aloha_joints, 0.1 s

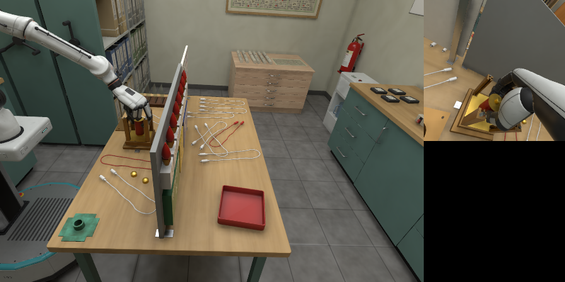R joints -8 16 106 -35 30 34, 691 64 120, -2 0 -100, 98 -21 -2, 36, tips 22 39 176, 33 96 178, 9 96 177, -15 61 80, -31 60 73. Torso joints 471. Base. Camera 993 -990 753, 5 82 -57, 100 -2 6
[-0.137, 0.280, 1.853, -0.608, 0.522, 0.587, 0.26, 0.022, 0.039, 0.176, 0.033, 0.096, 0.178, 0.009, 0.096, 0.177, -0.015, 0.061, 0.080, -0.031, 0.060, 0.073, 0.471, 0.000, 0.000, 0.000]

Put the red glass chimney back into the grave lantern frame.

[-0.138, 0.287, 1.860, -0.619, 0.510, 0.606, 0.15, 0.023, 0.049, 0.174, 0.032, 0.089, 0.176, 0.009, 0.091, 0.175, -0.015, 0.062, 0.079, -0.031, 0.059, 0.073, 0.471, 0.000, 0.000, 0.000]
